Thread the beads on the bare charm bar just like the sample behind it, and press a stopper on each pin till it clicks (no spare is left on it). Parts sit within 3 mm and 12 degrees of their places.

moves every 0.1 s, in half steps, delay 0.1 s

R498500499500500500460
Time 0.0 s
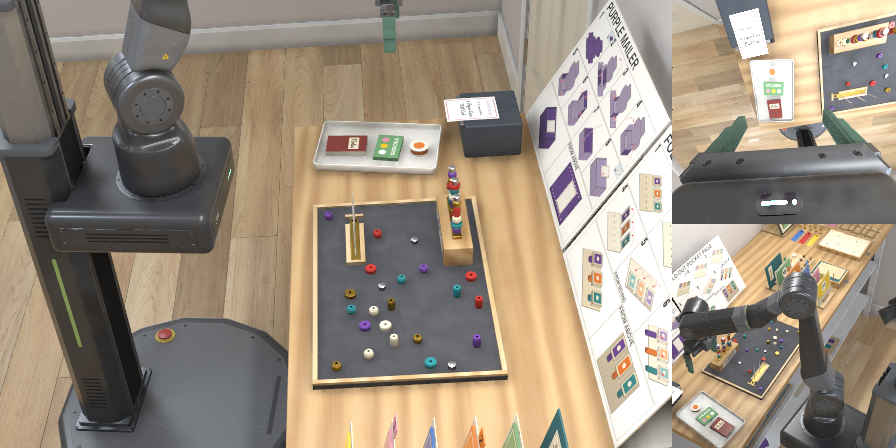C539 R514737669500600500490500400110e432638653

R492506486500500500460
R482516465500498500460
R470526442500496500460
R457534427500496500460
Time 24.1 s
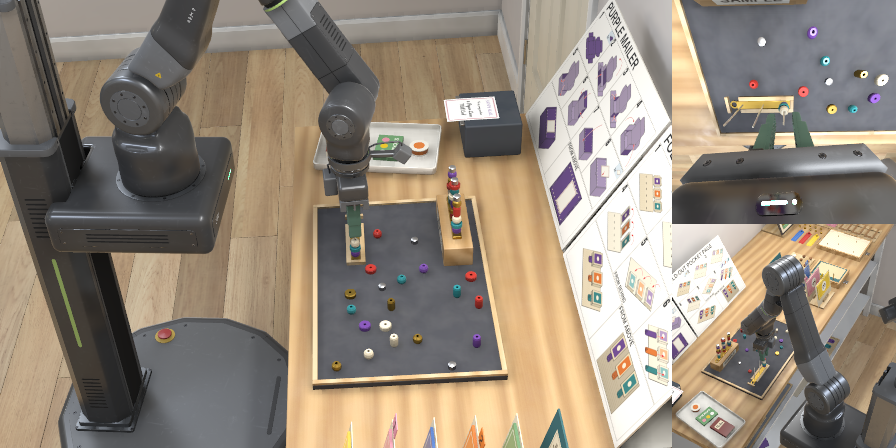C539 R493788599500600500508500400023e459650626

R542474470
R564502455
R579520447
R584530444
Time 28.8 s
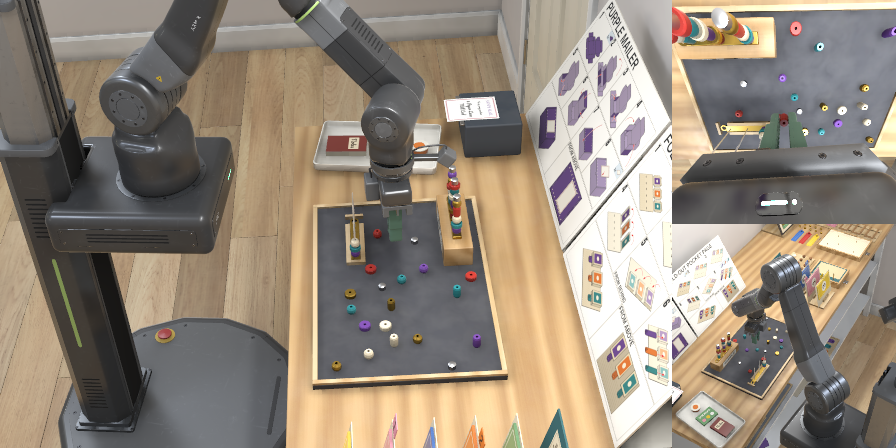C539 R507784589500600500508500400012e461652622

R437478542
R457484531
R476492517
hold
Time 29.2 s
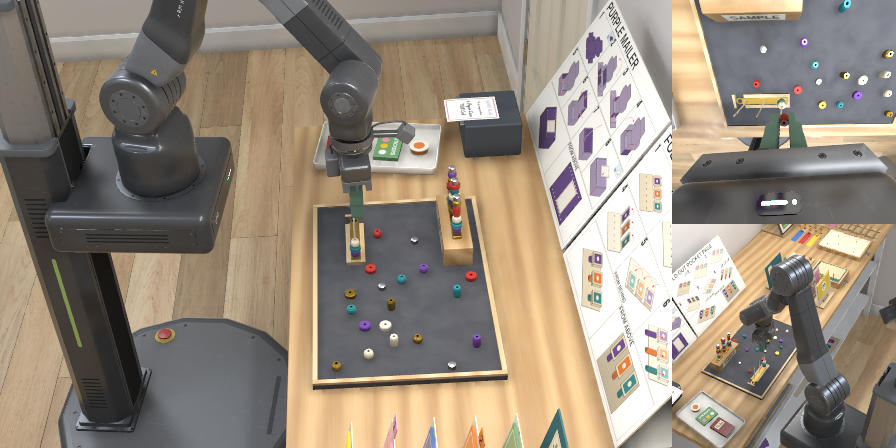C539 R493779598500600500508500400012e450645628

hold
hold
R500514500
R498526501
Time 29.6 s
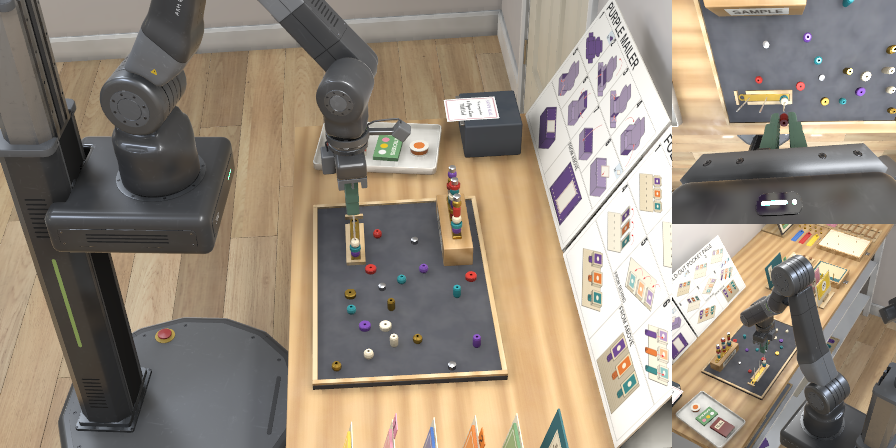C539 R493779599500600500508500400012e449644629

R500526500
R500524500
R498532501
R498542501
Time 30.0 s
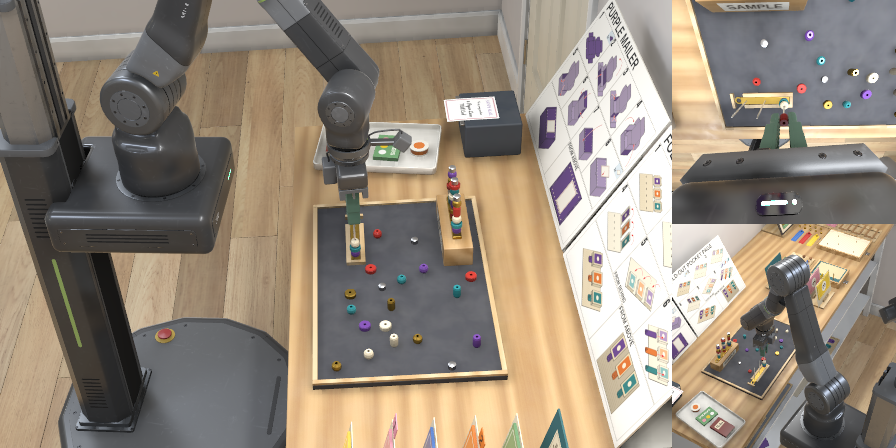C539 R493785599500600500508500400012e454647627

R500540500
R498530501
R497516503
hold
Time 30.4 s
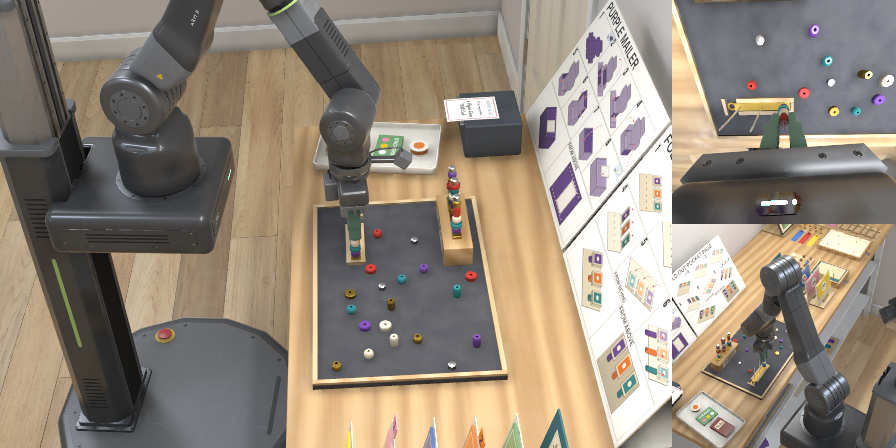C539 R493793599500600500508500400012e462651625

R498498501
hold
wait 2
R498500501500500500513
hold
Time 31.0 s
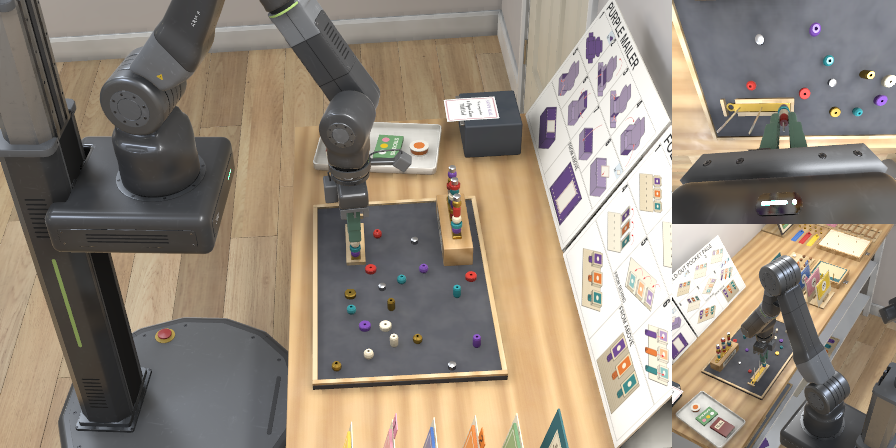C539 R493794599500600500508500400012e462652625

hold
hold
R499498502
hold
R498484501
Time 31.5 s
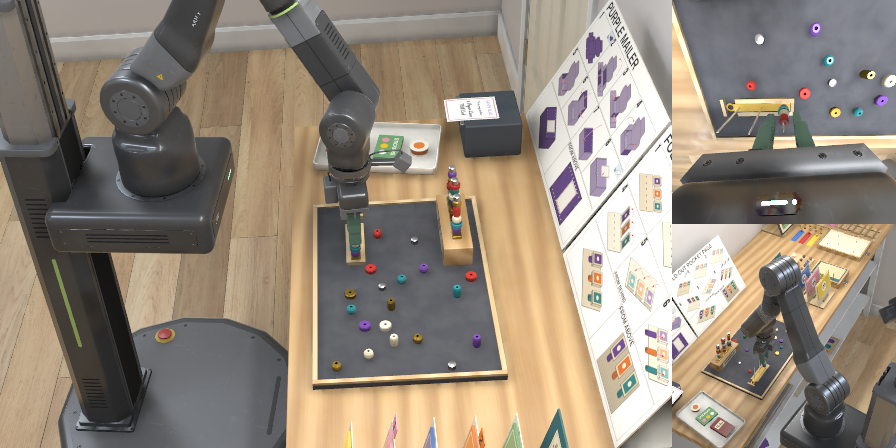C539 R493794599500600500508500400025e462652625

R498460501
R501444496500502500500
R503442489500506500500
R512458470500508500500
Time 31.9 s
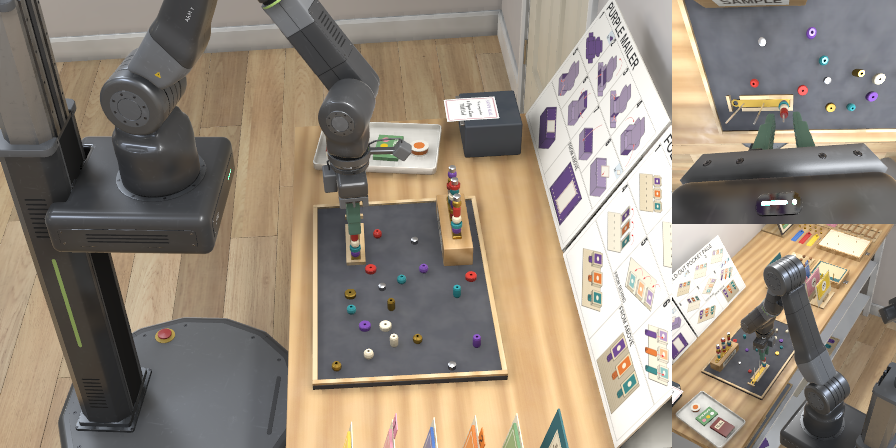C539 R493787598500600500507500400025e456648626

R524482446500512500500
R534506426500514500500
R535522416500514500500
R536530413498516501500
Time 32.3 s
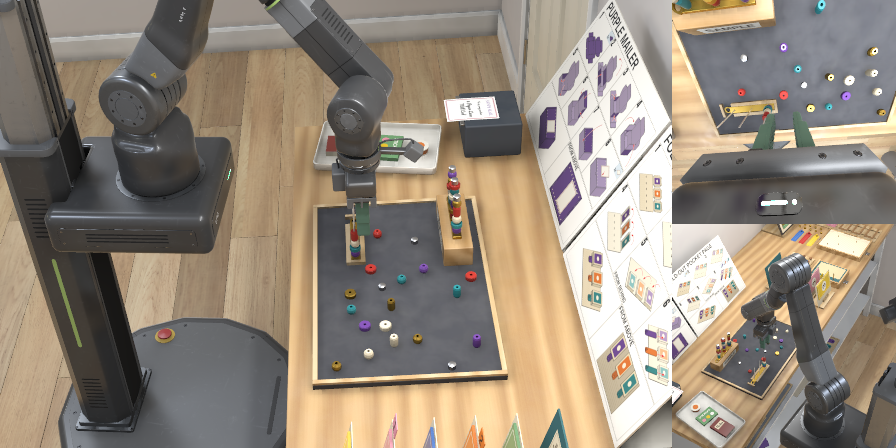C539 R498782587500600500499500400025e456649622

R537534415498516501500
R537534415499516498500
R537534415499516498500
R535534418498516501500
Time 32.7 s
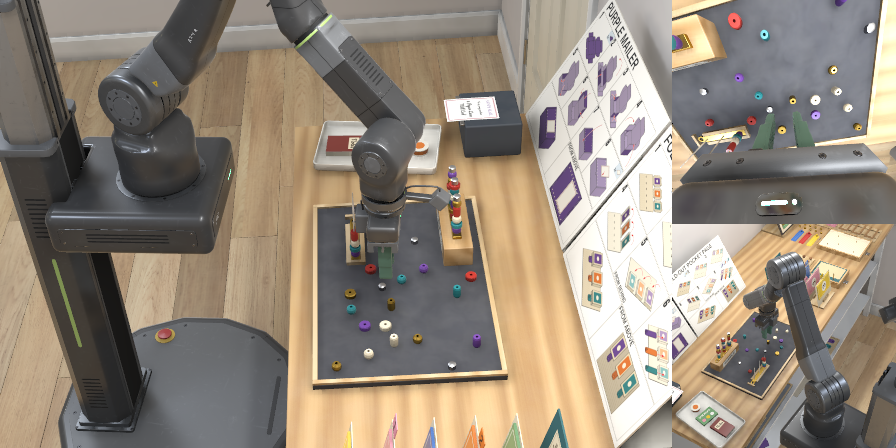C539 R507789568500600501487501401025e465659609

R533532423498514501500
R528526434499512498500
R521518449499510498500
R512510470498506499500
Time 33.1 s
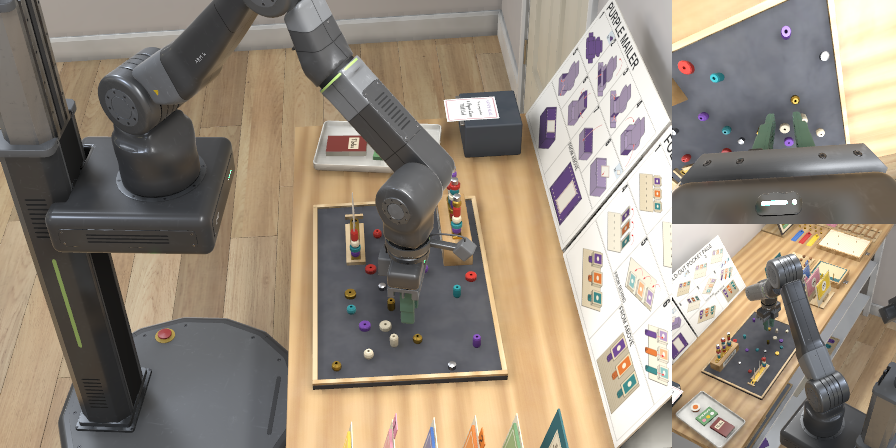C539 R514797551500600501476501403025e472670598

R505504488
hold
R499498502500500500500
hold
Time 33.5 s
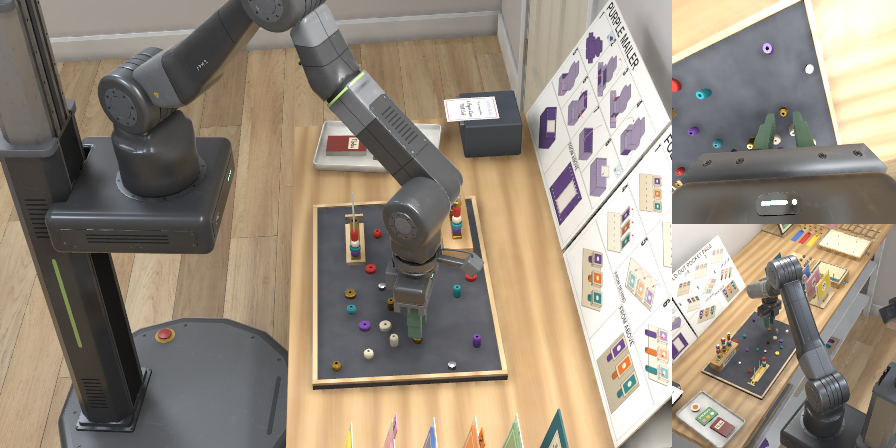C539 R516798546500600500473500404025e474673595

hold
R499516502
R499532502
R499532502
R499522502
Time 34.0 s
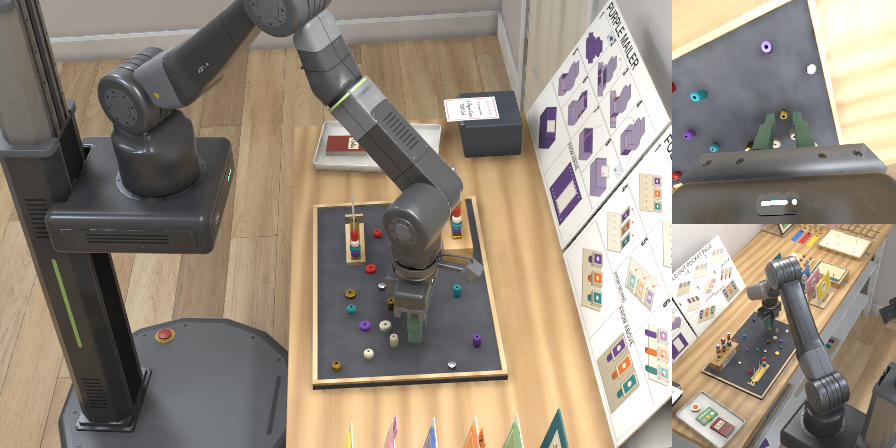C539 R516802546500600500473500404025e475675594

R499510502
hold
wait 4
R497498503
hold
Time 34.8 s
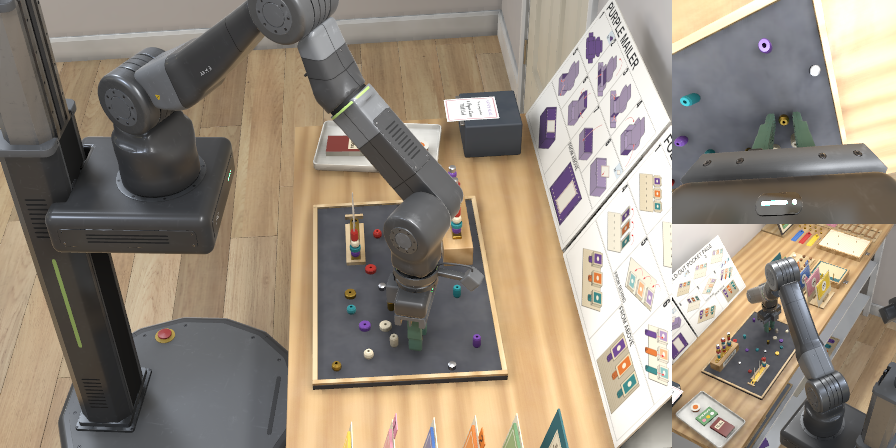C539 R516805546500600500473500404025e476677593

hold
hold
R498498501500500500475
hold
R499498502
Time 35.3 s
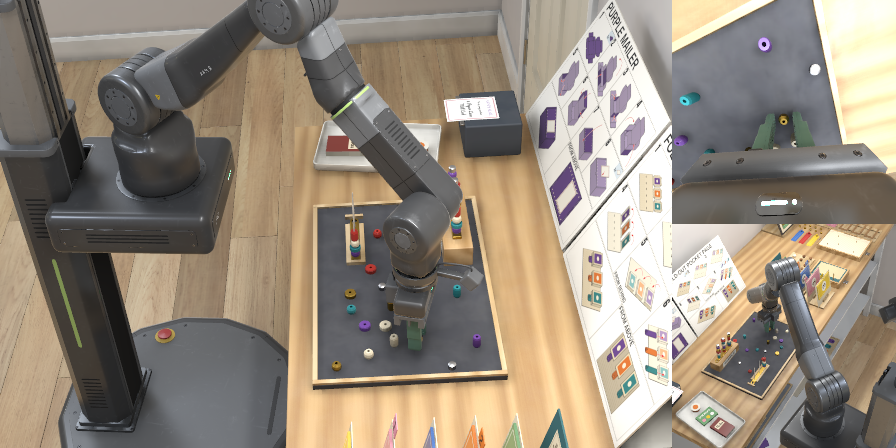C539 R516805546500600500473500404025e476677593

hold
hold
hold
R499484502
R497462505
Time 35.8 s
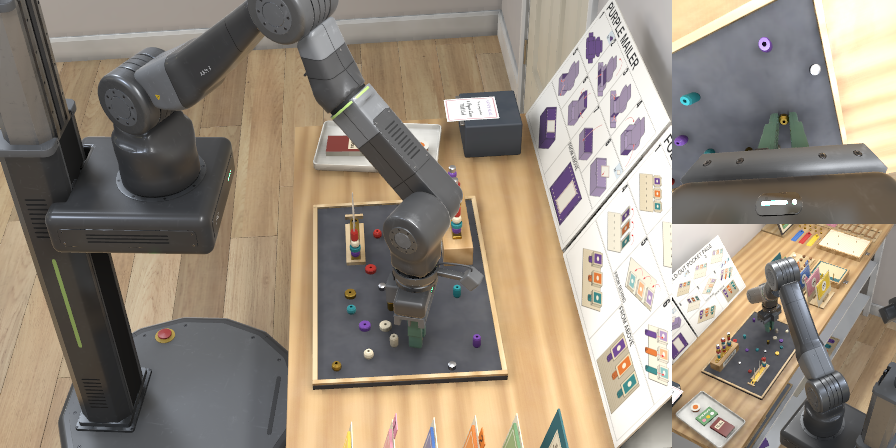C539 R516805547500600500473500404015e476677593

R489448522
R476446550
R468452573
R461462585
